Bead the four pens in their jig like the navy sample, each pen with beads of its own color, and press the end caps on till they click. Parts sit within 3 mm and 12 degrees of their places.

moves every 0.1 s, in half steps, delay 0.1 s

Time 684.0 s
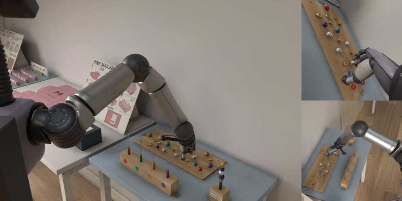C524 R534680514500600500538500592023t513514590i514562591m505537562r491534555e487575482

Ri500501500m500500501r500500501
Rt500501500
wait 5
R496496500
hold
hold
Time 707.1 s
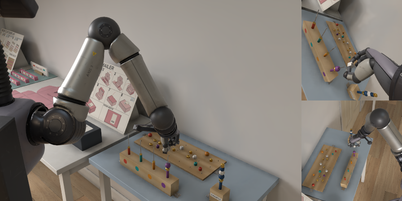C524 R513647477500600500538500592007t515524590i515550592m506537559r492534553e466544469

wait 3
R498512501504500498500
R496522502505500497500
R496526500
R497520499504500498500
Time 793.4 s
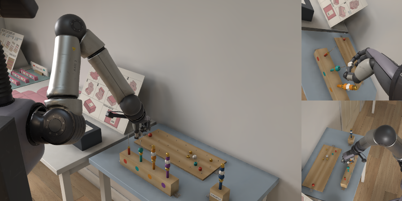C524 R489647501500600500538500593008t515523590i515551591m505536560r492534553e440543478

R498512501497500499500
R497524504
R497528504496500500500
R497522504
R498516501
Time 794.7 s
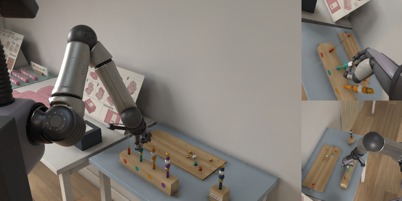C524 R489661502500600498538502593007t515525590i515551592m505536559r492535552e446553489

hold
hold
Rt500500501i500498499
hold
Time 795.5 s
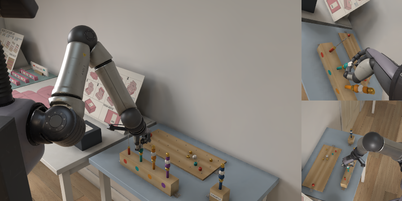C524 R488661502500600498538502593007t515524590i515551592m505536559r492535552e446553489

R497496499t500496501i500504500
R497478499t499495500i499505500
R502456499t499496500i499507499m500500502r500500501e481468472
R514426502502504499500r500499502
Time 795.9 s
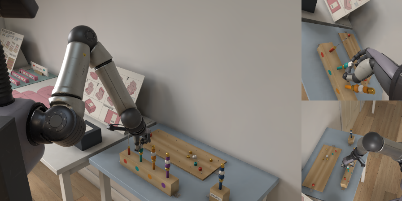C524 R488660502500600498538502593014t514520590i514556592m505536559r492535552e445551487

R531408504502510499500i500503500m500500502
R565426509502518499500m500500502r500499502
R596462512500528500500r500500501
R616508517500532500500t500500501
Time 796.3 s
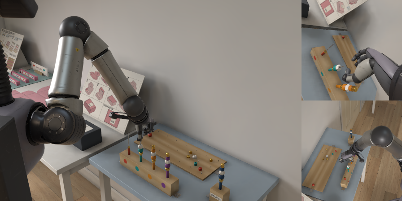C524 R495647503500600499543501590017t514518590i514560592m505536562r492534555e446543478

R622542519500532500500
R617564519502530499500
R612576517502528499500
R606584514501526497500
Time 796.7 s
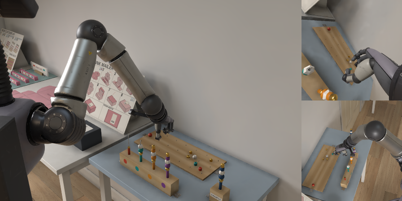C524 R514654506499600499558501581018t514518591i514560592m505536562r492534555e461552483

R604588515501524497500
R601592514501524497500e578602530
R596592512502520499500e575604520
R581584510502514499500e564596512
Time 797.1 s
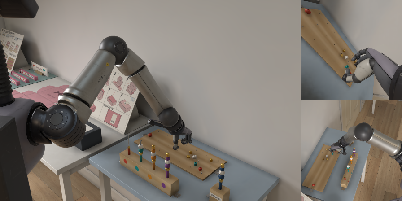C524 R531668509500600499569501572018t514518591i514560592m505536562r492534555e474567488

R564568508502508499500e553578502
R543548505e538558499
R526530503e525536496
R512514501
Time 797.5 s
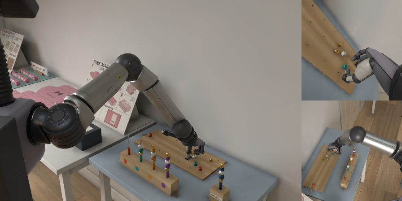C524 R542679510499600500572500569018t514518591i514560592m505536562r492534555e481578488

hold
hold
hold
R500524500t500505500i500496500
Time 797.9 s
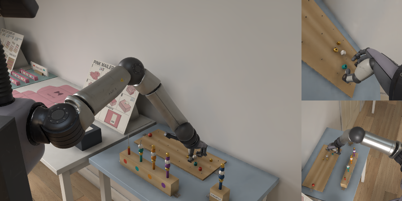C524 R543680510500600500572500569018t514518591i514560592m505536562r492534555e482579488

R500548500i500495500
R500550500t501505500i501495500
R500534500i501495500
Ri501495500
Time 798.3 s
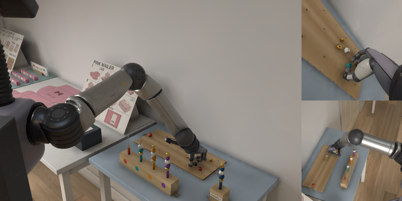C524 R544687510500600500572500569009t514523591i515555592m505536562r492534555e483585489

Rt500501500i500495500
Rt500502500i500495500
Rt500503500i500495500
Rt500504500i501495500
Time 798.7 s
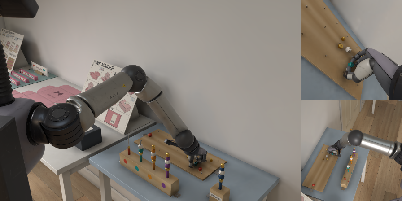C524 R543688510500600500572500569005t515525591i515549592m505536562r492534555e483585489

Rt500500499i500498499
Rm500500498r500500499
Rr500500498
R497488499t500503499i500498499m500500498
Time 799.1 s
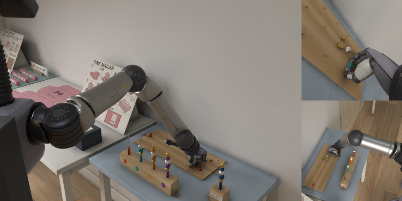C524 R544688510500600500572500569005t515525591i515548592m505536561r492534554e483585489

R496474497
R487454497
R472440494500496500500
R447426493500490500500
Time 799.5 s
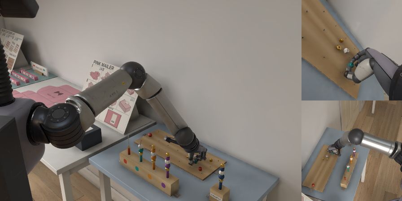C524 R542682510500600500572500569004t514525591i515548592m505536560r492534553e482580489

R422418488500482500500
R403416486500478500500
R395420484500476500500e424418501
R391424484500474500500
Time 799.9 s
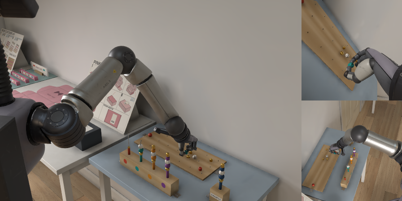C524 R529670508500600500564500577004t514525591i515548592m505536560r492534553e472566489

R390426482500474500500
R387430481500474500500
R385432482500474500500
R383434481498474501500
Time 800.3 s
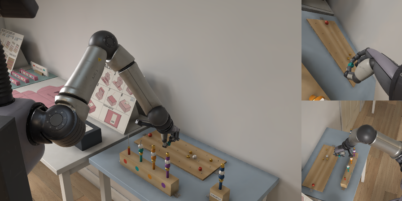C524 R511658505501600501553499585004t514525591i515548592m505536560r492534553e458554487

R384438483498474501500
R395448484498478501500
R412460486500482500500
R436474490500488500500
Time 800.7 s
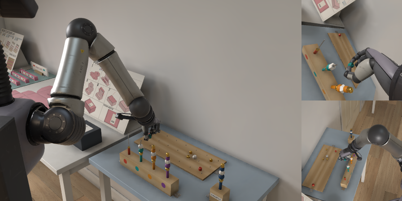C524 R494649503501600500541500591004t514525591i515548592m505536560r492534553e444545481

R456486493
hold
hold
R496500500
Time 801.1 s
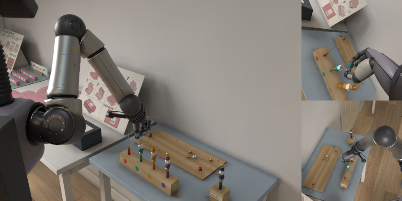C524 R489648502501600500539500592004t514525591i515548592m505536560r492534553e440543479

hold
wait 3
R496510502503500501500
R496522502504500500500
R496524502504500498500
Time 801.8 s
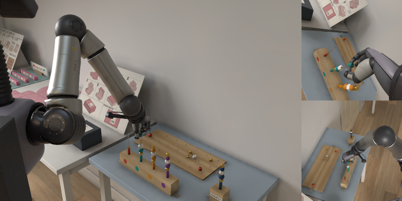C524 R488649502500600501538499592004t514526591i515548592m505536560r492534553e441544480

R497520499
R499514498
R499514498
R497520499
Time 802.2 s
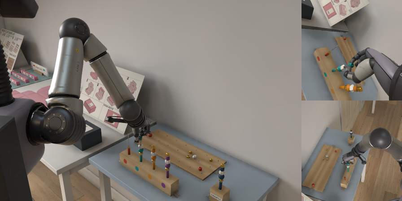C524 R488652502501600502539498592004t514525591i515548592m505536560r492534553e442547483

R497526499
R498524501
R498518501
R498510501
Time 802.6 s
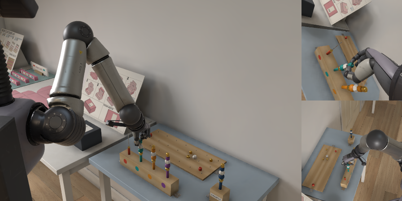C524 R488656502501600502539498592004t514525591i515548592m505536560r492534553e444550486

R497504499
hold
hold
R497500499t500501499m500500499r500500499
R497502499t500501500i500499500r500500499
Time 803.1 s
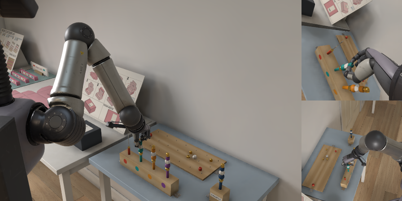C524 R488657502501600502539498592004t514525591i515548592m505536560r492534553e444550487

Rt500499500i500501500m500500501r500500501e496506506
R498496501t500498500i500502500m500500501r500500501
R500478500t500496500i500504500
R505460502t499495500i499505500
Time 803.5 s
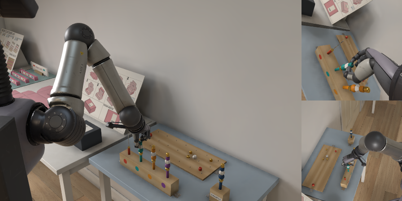C524 R488656502501600502538498592008t514523591i515551592m505536560r492534553e444550487

R533442503t499494500i498509499m500500501r500500501
R566436507t500497500i499508499
R600456512498500501500m500500502r500500502e562480464
R620482515t500501500i500502500e585508486
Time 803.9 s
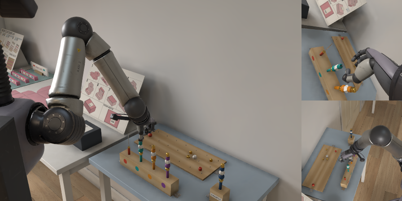C524 R497648503501600502538498592017t514518591i514560591m505536561r492534555e447544479

R628512518
R629530520
R626542519
R624550520500500500500
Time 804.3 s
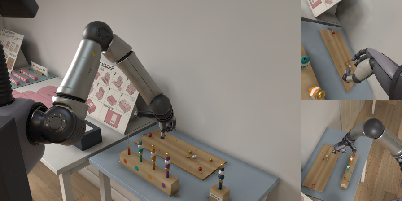C524 R518651507500600501538499592016t514519591i514560591m505536562r492534556e464551481

R620558520
R616564522
R613568523499500498500
R609572525
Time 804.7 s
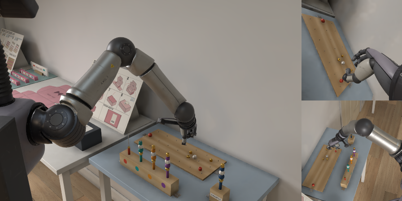C524 R537661510499600500538500593016t514519591i514560591m505536562r492534556e479565483

R606578527
R600580530
R583574527
R564562524
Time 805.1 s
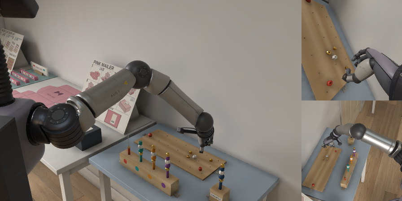C524 R554674515500600500538501593016t514519591i514560591m505536562r492534556e490585483

R540544518
R522528511
R510514506
hold
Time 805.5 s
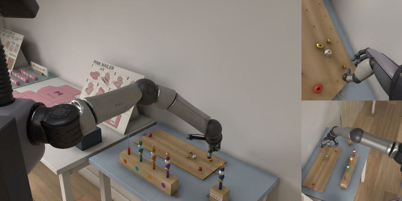C524 R560680517500600500538500592016t514519591i514560591m505536562r492534556e493595481

hold
hold
hold
R499524498t501505500i501495500
R500548500
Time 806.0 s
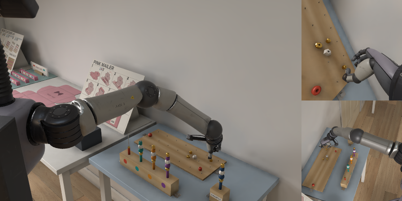C524 R560681517500600500538500592015t514520591i514559592m505536562r492534556e493596481

R500550500i500495500
R500534500t500502500i500495500
R497514499500500500500i500495500
Rt500502500i501495500
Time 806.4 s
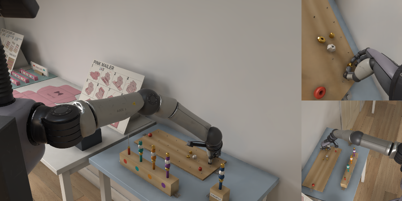C524 R560688517500600500538500592007t514524591i515552592m505536562r492534556e494603480

Rt500503500i501495500
Rt500503500i500495500
Rt500503500i500495500
Rt500500499i500499499m500500499r500500499
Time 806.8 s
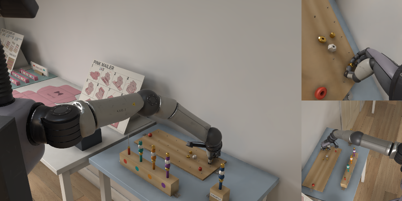C524 R560688517500600500538500592003t514526591i515548592m505536562r492534556e494603480

Rm500500498r500500498
R499498498
R500486500t500502499i500498500m500500498r500500498
R497474499
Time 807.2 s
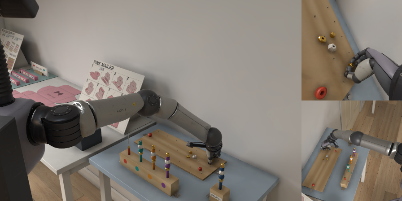C524 R560688517500600500538500592004t514526590i515548591m505536560r492534553e494603480

R483456497
R468442494
R438430489
R411424480
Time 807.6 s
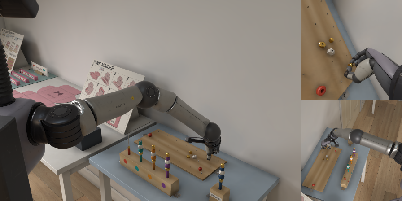C524 R556680517500600500538500592003t514526590i515548592m505536559r492534553e492592482

R389422476
R380424471e438368502
R375428471e433380496
R373434470
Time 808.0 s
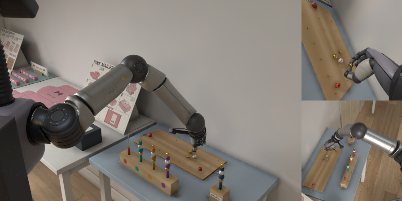C524 R539668513501600501538499592003t514526590i515548592m505536559r492534553e482570484

R371436471
R371438471
R371440471
R369442472
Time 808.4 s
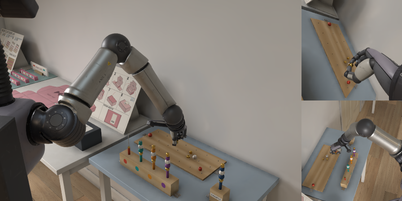C524 R518658508501600501538499592003t514526590i515548592m505536559r492534553e468555482

R369446472
R371450471
R384458474
R404468479
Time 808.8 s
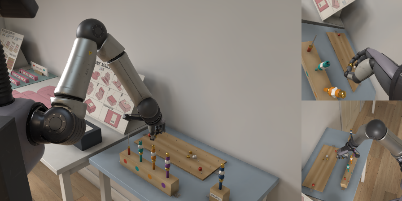C524 R498650504501600500538499592003t514526590i515548592m505536559r492534553e451545479

R432480485
R457492490
R477498494
hold
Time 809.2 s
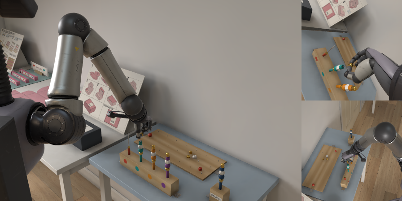C524 R489648502500600500538500592003t514526590i515548592m505536559r492534553e443542476

hold
hold
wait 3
R496510502
R496520505
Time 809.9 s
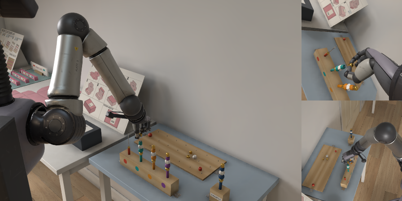C524 R489648502500600500538500592003t514526590i515548592m505536559r492534553e443542477

R496524505
R496520502
R497514499
R497510499
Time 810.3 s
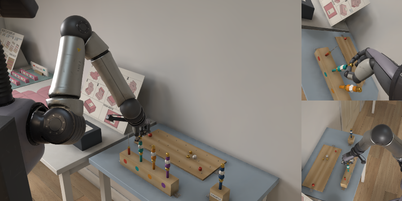C524 R488652502500600500538500592003t514526590i515548592m505536559r492534553e444545480

R497506499
R497506499
hold
hold
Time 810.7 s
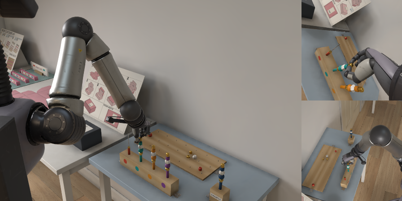C524 R488653502500600500538500592003t514526590i515548592m505536559r492534553e445546481

hold
hold
Rt501502500i501498499
R498500501t500501500i500499499
Rt500499500i500501500
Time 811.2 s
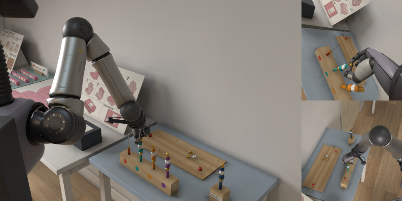C524 R488653502500600500538500592003t514526590i516548592m505536559r492534553e445546481

Rt500498500i500502500
R497496499t500497500i500503500
R500480500t499496500i499504500
R505462502500502500500t499491500i498511500m500500501r500500501e484474468
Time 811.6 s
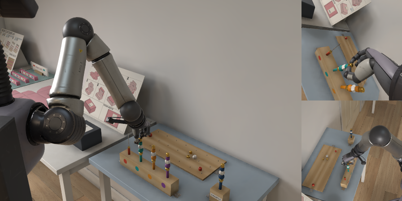C524 R488653502500600500538500592007t514524590i515550592m505536559r492534553e445545481

R527452513500512500500t499494500m500500502r500500502
R548456525500522500500t500497500
R573482537500532500500m500500502
R587514543500538500500r500500501
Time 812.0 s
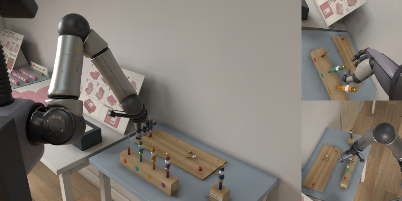C524 R493647504500600500545500590018t513517590i514560592m505536561r492534554e445542476

R595542546500542500500t500501500
R596558548500542500500
R592568545499540498500
R589574542499536498500
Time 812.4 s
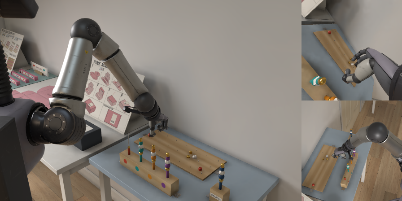C524 R508653512499600500564501577018t513518590i514561592m505536562r492534555e455550484

R588578541499536498500
R587580539502534499500
R586584537502532499500
R583584534502530499500
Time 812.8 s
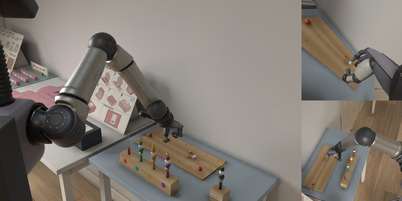C524 R523666519499600500578501563018t513518590i514561592m505536562r492534555e465564492

R573576528501524497500
R559562519499516498500
R539544511
R525528505
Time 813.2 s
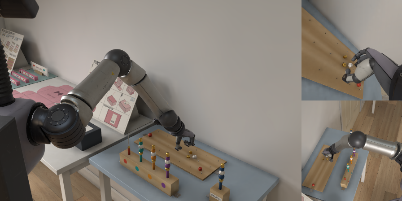C524 R535678523499600499585501553018t513518590i514561592m505536562r492534555e473577494

hold
R504504500502500499500
R500500500
hold
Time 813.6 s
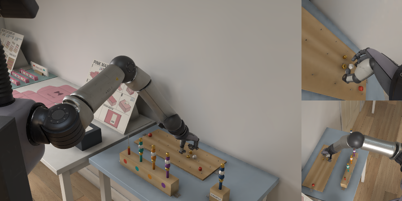C524 R537681524500600500585501552018t513518590i514561592m505536562r492534555e475579494

hold
hold
R500524500t501505500i501494500
R500548500
R500552500i501494500
